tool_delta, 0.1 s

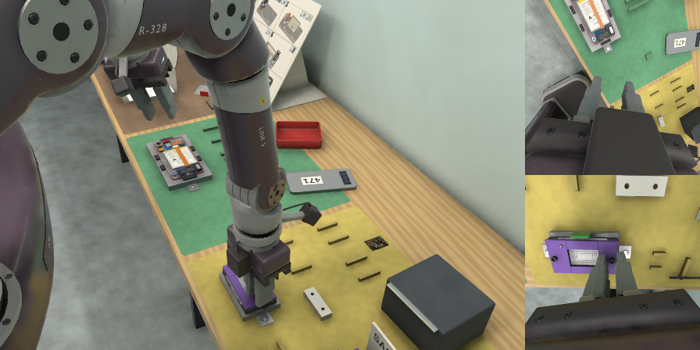R -3 628 527, 1 100 2, 60 0 -80, 15. L -183 452 797, 23 95 23, 97 -19 -19, 33. Base. Camera 674, 0 60 80, 100 0 0

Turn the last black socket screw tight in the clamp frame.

R499500501500500503485 L500500500 B500500500
